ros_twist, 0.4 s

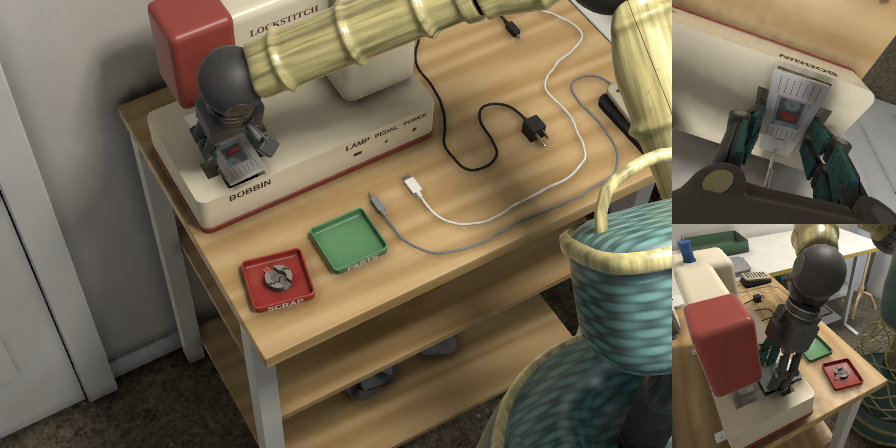R 773 166 110, 39 -5 -92, -6 100 -7, 57. Camera -255 462 1351, 54 -24 -81, -43 -90 -1

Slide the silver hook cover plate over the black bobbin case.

twist: {linear: {x: 0.002, y: 0.001, z: -0.013}, angular: {x: -0.01, y: 0.03, z: 0.01}}
gripper: {position: 0.049}
